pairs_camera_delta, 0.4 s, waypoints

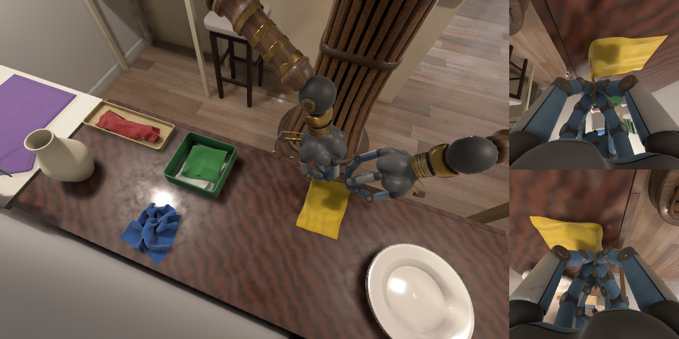R 215 13 734, 27 63 73, 89 -46 7, 6, tips 0 -13 176, 12 2 175, -1 12 174, -10 -1 175. L 287 35 722, -61 23 76, 24 97 -10, 8, tips 0 15 176, 12 0 176, -1 -13 176, -9 0 174. Base. Camera 745, 2 -47 -88

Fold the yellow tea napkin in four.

R: position x=-9 y=+14 z=-12 rotation rx=+7.6 ry=+2.1 rz=-0.9 grip=-6 thumb thumb_x=+0 thumb_y=+3 thumb_z=-2 index index_x=-3 index_y=-2 index_z=-3 middle middle_x=+1 middle_y=-3 middle_z=-2 ring ring_x=+2 ring_y=+1 ring_z=-2 | L: position x=-7 y=+16 z=-15 rotation rx=+6.4 ry=+3.5 rz=-1.7 grip=-8 thumb thumb_x=+0 thumb_y=-3 thumb_z=-2 index index_x=-5 index_y=+0 index_z=-3 middle middle_x=+1 middle_y=+6 middle_z=-3 ring ring_x=+2 ring_y=+0 ring_z=-2 | base forward=+0 left=+0 turn_left=+0.0
